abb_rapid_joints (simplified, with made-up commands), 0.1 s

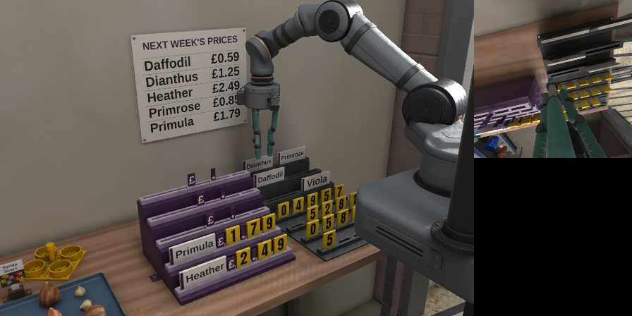R joints 35 -53 48 69 -20 75 -33, 623 55 191, -1 1 -100, 50 -86 -1, 30. Torso joints 822. Base. Camera -351 717 623, 80 -48 -36, -52 -86 -2
MoveAbsJ [34.7,-52.7,47.6,69.5,-20.1,74.6,-33.4], v10, fine, tool0;
g_MoveTo 30.3;
Set_torso [822.2];
Set_base [0.0,0.0,0.0];

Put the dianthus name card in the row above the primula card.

MoveAbsJ [28.6,-41.2,53.8,58.8,-22.2,79.4,-40.4], v500, fine, tool0;
Set_base [0.0,-0.1,0.0];
